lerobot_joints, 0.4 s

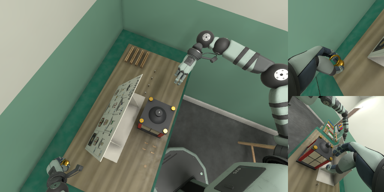R joints 112 23 48 55 -13 -83 -89, 555 -90 290, -11 29 -95, -34 89 31, 40, tips 12 13 104, 20 65 105, 5 65 105, -8 34 55. L joints 138 65 6 81 20 -5 -44, 518 549 116, 6 -13 -99, -91 -41 0, 19, tips 12 -23 104, 20 -54 105, 5 -54 105, -8 -34 49. Torso joints 726. Base. Camera 388 274 880, 28 -27 -92, -53 -85 8
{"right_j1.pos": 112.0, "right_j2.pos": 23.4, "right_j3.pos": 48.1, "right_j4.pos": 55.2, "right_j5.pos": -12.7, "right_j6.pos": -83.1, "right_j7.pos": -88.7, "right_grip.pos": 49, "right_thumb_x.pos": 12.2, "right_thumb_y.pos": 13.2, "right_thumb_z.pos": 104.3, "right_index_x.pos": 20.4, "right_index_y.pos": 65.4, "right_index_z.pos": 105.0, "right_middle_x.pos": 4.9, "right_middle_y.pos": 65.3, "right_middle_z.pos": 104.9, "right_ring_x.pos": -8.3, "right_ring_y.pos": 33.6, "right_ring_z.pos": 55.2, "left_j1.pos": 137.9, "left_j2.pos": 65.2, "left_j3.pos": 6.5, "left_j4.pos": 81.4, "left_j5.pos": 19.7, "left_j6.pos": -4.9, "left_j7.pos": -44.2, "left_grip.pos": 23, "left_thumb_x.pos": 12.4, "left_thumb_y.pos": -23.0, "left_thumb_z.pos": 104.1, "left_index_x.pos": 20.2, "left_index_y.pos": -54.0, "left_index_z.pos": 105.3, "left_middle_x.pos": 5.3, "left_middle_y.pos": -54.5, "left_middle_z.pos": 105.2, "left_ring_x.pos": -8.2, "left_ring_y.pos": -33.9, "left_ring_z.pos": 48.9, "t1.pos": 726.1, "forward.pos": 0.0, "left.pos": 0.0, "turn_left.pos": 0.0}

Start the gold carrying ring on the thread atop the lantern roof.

{"right_j1.pos": 112.0, "right_j2.pos": 23.4, "right_j3.pos": 48.1, "right_j4.pos": 55.1, "right_j5.pos": -12.6, "right_j6.pos": -83.1, "right_j7.pos": -88.7, "right_grip.pos": 49, "right_thumb_x.pos": 12.3, "right_thumb_y.pos": 13.2, "right_thumb_z.pos": 104.4, "right_index_x.pos": 20.3, "right_index_y.pos": 64.9, "right_index_z.pos": 105.0, "right_middle_x.pos": 4.9, "right_middle_y.pos": 65.4, "right_middle_z.pos": 104.9, "right_ring_x.pos": -8.8, "right_ring_y.pos": 33.9, "right_ring_z.pos": 55.3, "left_j1.pos": 159.4, "left_j2.pos": 60.0, "left_j3.pos": 2.0, "left_j4.pos": 88.7, "left_j5.pos": 34.9, "left_j6.pos": -8.6, "left_j7.pos": -40.5, "left_grip.pos": 4, "left_thumb_x.pos": 13.6, "left_thumb_y.pos": -36.2, "left_thumb_z.pos": 100.0, "left_index_x.pos": 19.0, "left_index_y.pos": -46.4, "left_index_z.pos": 103.2, "left_middle_x.pos": 5.1, "left_middle_y.pos": -46.8, "left_middle_z.pos": 102.1, "left_ring_x.pos": -8.2, "left_ring_y.pos": -35.3, "left_ring_z.pos": 46.8, "t1.pos": 726.0, "forward.pos": 0.0, "left.pos": 0.1, "turn_left.pos": 0.0}
